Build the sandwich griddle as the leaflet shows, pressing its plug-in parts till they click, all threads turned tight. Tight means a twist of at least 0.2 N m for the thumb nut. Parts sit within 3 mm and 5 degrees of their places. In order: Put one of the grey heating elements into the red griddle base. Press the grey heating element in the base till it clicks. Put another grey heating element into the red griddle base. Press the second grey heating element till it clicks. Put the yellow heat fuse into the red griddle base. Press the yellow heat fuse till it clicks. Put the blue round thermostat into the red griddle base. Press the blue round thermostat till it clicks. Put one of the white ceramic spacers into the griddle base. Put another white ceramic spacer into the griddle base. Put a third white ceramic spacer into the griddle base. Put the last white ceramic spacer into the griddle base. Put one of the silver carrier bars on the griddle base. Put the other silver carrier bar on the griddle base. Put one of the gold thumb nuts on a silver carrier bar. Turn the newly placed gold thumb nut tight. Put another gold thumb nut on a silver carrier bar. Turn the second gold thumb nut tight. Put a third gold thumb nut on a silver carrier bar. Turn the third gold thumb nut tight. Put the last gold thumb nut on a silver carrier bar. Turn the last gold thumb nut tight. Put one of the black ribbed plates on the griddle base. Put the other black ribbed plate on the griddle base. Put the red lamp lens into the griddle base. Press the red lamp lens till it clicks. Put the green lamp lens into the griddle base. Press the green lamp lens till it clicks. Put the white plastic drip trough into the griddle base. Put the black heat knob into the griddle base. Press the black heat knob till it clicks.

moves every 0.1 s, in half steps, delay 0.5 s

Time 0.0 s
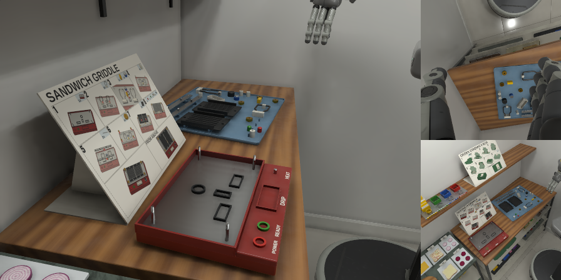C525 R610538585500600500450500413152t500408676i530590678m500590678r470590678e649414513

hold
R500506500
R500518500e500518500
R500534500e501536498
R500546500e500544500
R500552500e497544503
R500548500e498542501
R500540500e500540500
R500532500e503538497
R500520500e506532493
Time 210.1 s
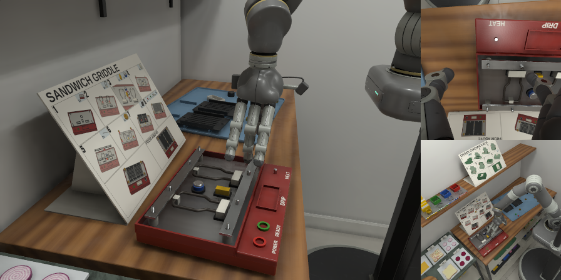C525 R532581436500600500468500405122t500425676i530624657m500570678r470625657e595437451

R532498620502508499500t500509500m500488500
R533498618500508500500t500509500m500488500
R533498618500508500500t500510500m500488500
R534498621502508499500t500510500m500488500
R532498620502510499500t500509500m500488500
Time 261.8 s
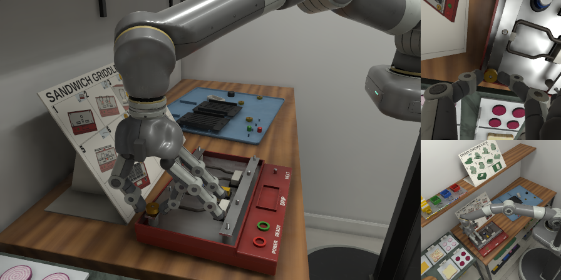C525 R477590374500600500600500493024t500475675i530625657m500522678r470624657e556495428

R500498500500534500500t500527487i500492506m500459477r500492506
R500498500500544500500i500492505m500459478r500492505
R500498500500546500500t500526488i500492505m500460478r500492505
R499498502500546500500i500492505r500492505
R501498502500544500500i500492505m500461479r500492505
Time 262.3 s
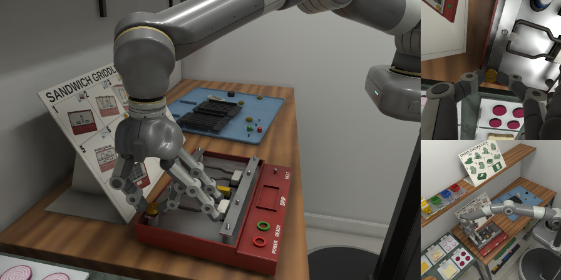C525 R477590375500600500599500488017t500479674i530615665m500519677r470615664e556496428

R502498501500530500500t500525489i500493504r500492504
Ri500496502r500492504
Rr500494503
Ri500498500
Rt500522491m500467484
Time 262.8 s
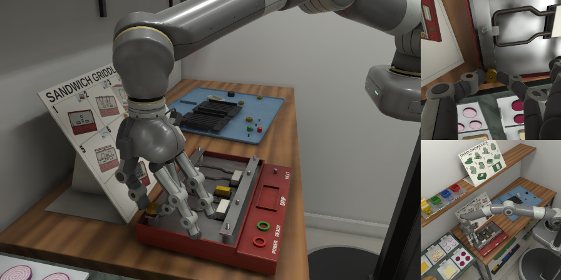C525 R477590375500600499585500448017t500479674i530603673m500519677r470603672e557495427

Rt500509497i500501500m500485495r500501500
Rt500499500m500500501r500502499
Rt500498500m500501500
R499500502t500497499m500502499
Rt500497499m500503499
Rt500495500i500510494m500506500r500512494
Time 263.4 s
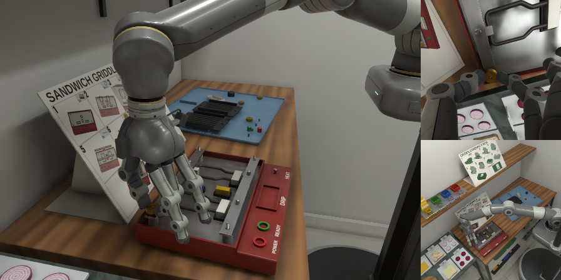C525 R477590374500600500583500444017t500478675i530598675m500519677r470595676e557495427

Rt500496501i500514491m500507501r500517490
Rt500497501i500515491m500504501r500516490
R500498500500494500500t500498501i500514490r500515489
R500498500500484500500i500512491r500512491
R502498501500476500500i500508493
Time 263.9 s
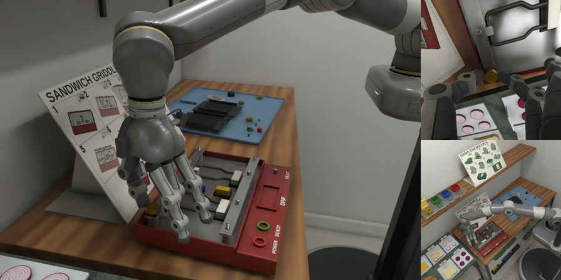C525 R477590375500600500583500444029t500473675i530604672m500525677r470604672e557496427

R502498501500472500500r500504497
R500496500500468500500i500503497
R500496500500468500500
R500496500500468500500
R500496500499468502500i500505496r500501499
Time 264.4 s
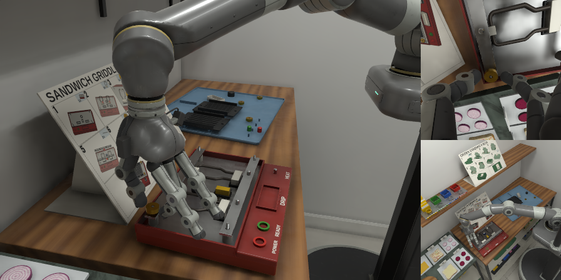C525 R477590375500600500588500453034t500471676i530622659m500528678r470623658e557495427

R499498502499472502500
R499498502500478500500i500503498
R500502500500488500500r500502498
R500508500500496500500
R500506500
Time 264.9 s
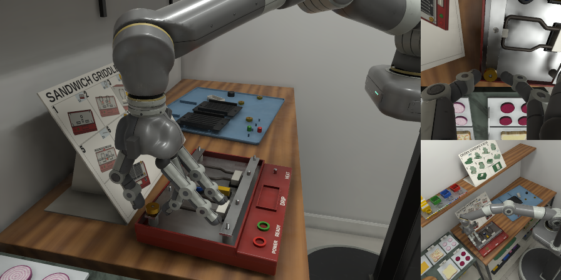C525 R477589374500600500598500482034t500470676i530622659m500528678r470623658e557495428

hold
hold
Rt500502500m500498500r500502498
Rt500504500m500495500
Rt500504500m500495500
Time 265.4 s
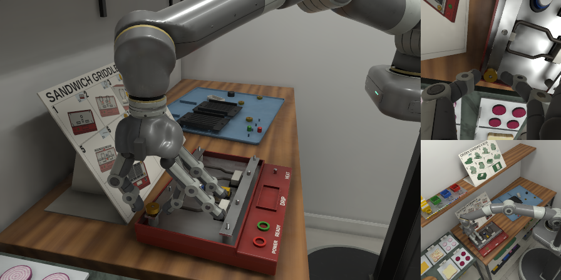C525 R477590375500600500600500493034t500470676i530624658m500528678r470623659e556495428

Rt500504500m500495500
Rt500504500m500495500
Rt500504500m500495500
Rt500502499m500495498
Rt500515494i500498501m500476489r500499500
Rt500526488i500494505m500461478r500496503
R500500500500516500500t500528487i500492507m500459477r500493505
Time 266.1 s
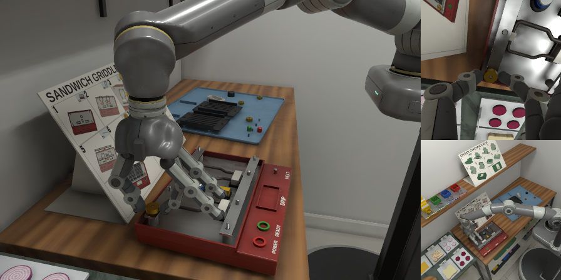C525 R477590375500600500600500493023t500475676i530624658m500522678r470622660e556495428

R500498500500534500500i500493505m500458477r500494504
R500498500500544500500t500528487i500494504m500457476r500497502
R500498500500546500500i500495504r500499500
R500498500500546500500i500493505m500458476
R500498500500546500500
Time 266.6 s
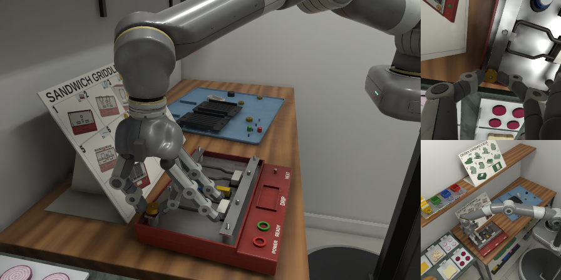C525 R477590375500600500599500488018t500478675i530616665m500519677r470613666e556495428

R500498500500530500500i500498501r500504497
R501498504500512500500
R503498505t500527488i500503498m500460478
hold
Rt500523490i500505497m500466483r500506497
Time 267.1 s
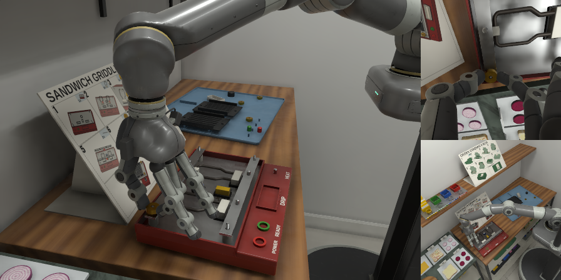C525 R477590374500600500586500448018t500478675i530606671m500519677r470603673e557496427

Rt500510497i500501500m500485495r500502499
Rt500499500i500497502m500500501r500499500
Rt500498500i500497502m500501500
Rt500497499m500502499r500498501
Rt500497500m500503499r500497502
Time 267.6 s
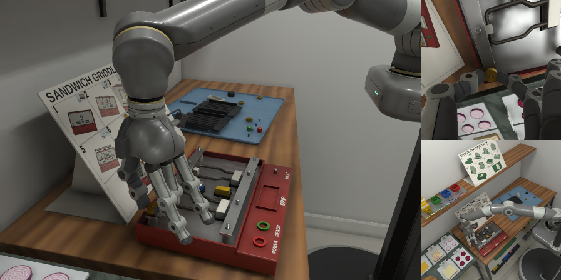C525 R477590374500600499583500444017t500478675i530606672m500519677r470603673e557495427

Rt500495500i500509494m500506500r500507496
Rt500496501i500513491m500506501r500515490
Ri500509493r500511492
Ri500511491r500513490
Ri500509492r500511491
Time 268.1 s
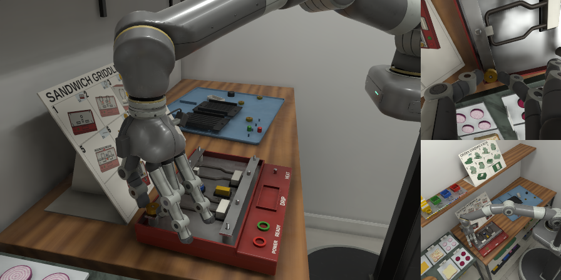C525 R477590375500600500583500444025t500474675i530603673m500522677r470602674e557495427

R500500500500492500500t500499500i500511491r500509492
R500498500500484500500i500508493r500505496
R500498500500476500500i500507494
R500496500500472500500
R502496501500470500500
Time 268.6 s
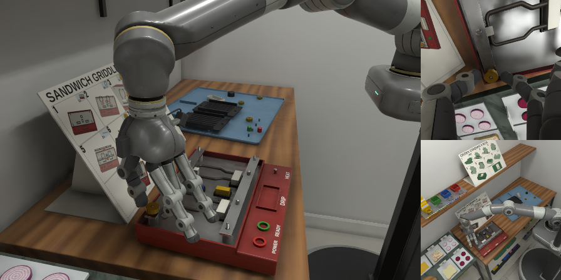C525 R477590375500600500583500444034t500471676i530615665m500528678r470620661e557495427

R502498501500468500500i500505496
R500498500500468500500i500505496
R499496502500468500500i500503497
R499496502500472500500
R500498500500478500500i500502498
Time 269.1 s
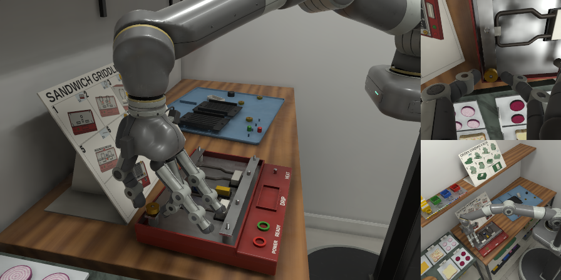C525 R477589375500600500594500467035t500470676i530621660m500528678r470625657e557495427

R500502500500488500500
R500508500
R500508500
hold
hold
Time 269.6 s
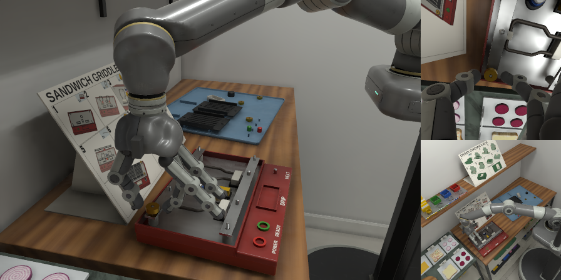C525 R477589375500600500600500492035t500470676i530622659m500528678r470625657e556495428

Rt500502500i500502498m500497500
Rt500510500m500495500
Rt500506500m500495500
Rt500505500i500502498m500495500
Rt500504500m500495500
Rt500501499m500498499
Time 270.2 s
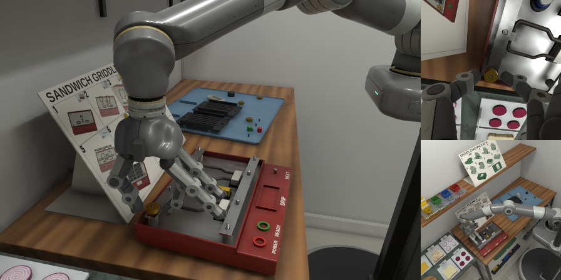C525 R477590374500600500600500493034t500470676i530623658m500527678r470625657e556496428

Rt500511496i500500499m500484493r500497502
Rt500521491i500497503m500469485r500494505
Rt500526488i500494505m500462480r500493506
R502498501500514500500t500526488i500493505m500462480r500492506
R502498501500534500500i500492506r500492506
R500498500500544500500i500493505m500463481r500492506
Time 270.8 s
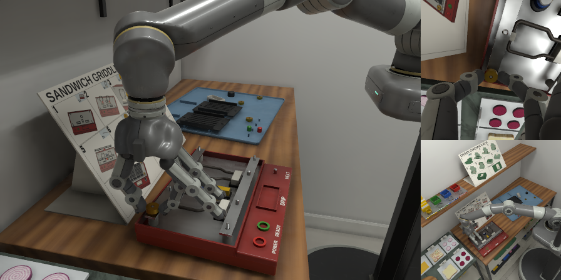C525 R477590375500600500600500492021t500477676i530622660m500521678r470624657e556496428

R500498500500546500500i500493504m500464481r500492505
R501498502500548500500t500525489i500496502r500492505
R502498501500546500500i500496502m500464482r500492505
R502498501500530500500i500494503r500492505
Ri500493504r500494503
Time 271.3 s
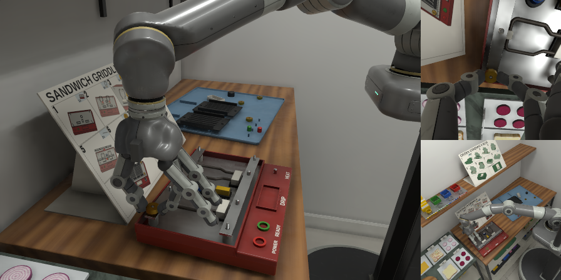C525 R477590375500600500597500477017t500479675i530612668m500519677r470613666e557496427

R502498501500504500500
Rt500524489i500495502m500465482
Rt500521491i500497501m500469486r500498501
Rt500509497i500501500m500487495r500499500
Rt500499500i500503499m500501500r500501500
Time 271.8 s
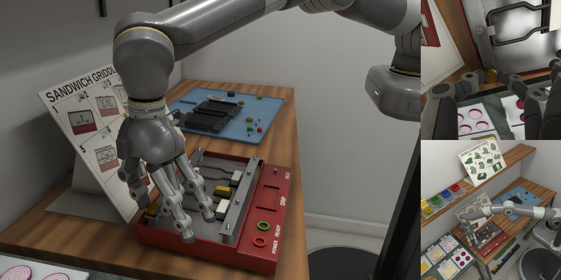C525 R477590375500600500583500445017t500479675i530603673m500519677r470601674e557496427

Rt500498500m500501500
Rt500497500m500502500r500501500
Rt500497500m500503500
Rt500495500i500511494m500506500r500510494
Rt500495500i500515491r500514491
Ri500513491r500515490
